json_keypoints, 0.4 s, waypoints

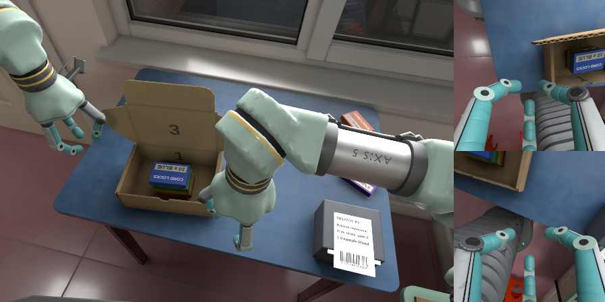R 378 -199 159, -1 6 -100, -30 -95 -6, 51, tips 0 -33 146, 30 17 146, -29 17 147. L 532 123 163, -1 -9 -100, 31 -95 8, 29, tips 0 23 147, 19 -11 147, -20 -11 146. Base. Camera 193 -183 620, 58 1 -81, 6 -100 2
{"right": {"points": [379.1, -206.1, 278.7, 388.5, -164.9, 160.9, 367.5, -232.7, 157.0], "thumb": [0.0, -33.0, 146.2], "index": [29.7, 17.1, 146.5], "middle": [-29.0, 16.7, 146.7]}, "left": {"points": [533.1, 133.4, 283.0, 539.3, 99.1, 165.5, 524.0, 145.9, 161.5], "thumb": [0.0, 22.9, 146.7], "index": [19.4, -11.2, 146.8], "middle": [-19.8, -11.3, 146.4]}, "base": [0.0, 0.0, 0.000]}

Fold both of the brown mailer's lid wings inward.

{"right": {"points": [508.0, -275.0, 303.3, 521.5, -220.6, 193.8, 495.4, -266.6, 181.2], "thumb": [0.0, -24.5, 146.3], "index": [22.1, 12.8, 146.6], "middle": [-20.1, 11.4, 146.9]}, "left": {"points": [600.6, 163.6, 310.4, 609.8, 102.5, 204.6, 587.6, 143.8, 190.2], "thumb": [0.0, 22.3, 147.0], "index": [19.3, -11.3, 146.9], "middle": [-19.6, -11.3, 146.5]}, "base": [0.2, -0.1, 0.000]}
